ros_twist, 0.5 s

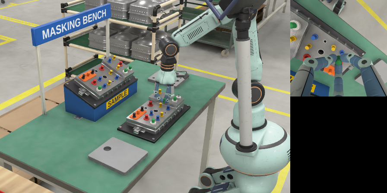R 275 222 152, 0 1 -100, -10 100 1, 9, tips 0 -13 146, 11 6 146, -11 6 146. Base. Camera -379 1573 949, 43 -77 -46, -86 -51 4

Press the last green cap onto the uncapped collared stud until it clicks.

twist: {linear: {x: 0.018, y: -0.242, z: -0.009}, angular: {x: 0.00, y: 0.00, z: -0.22}}
gripper: {position: 0.000}
thumb: {thumb_x: 0.000, thumb_y: 0.000, thumb_z: 0.000}
index: {index_x: 0.000, index_y: 0.000, index_z: 0.000}
middle: {middle_x: 0.000, middle_y: 0.000, middle_z: 0.000}
cmd_vel: {linear: {x: 0.000, y: 0.000}, angular: {z: 0.000}}
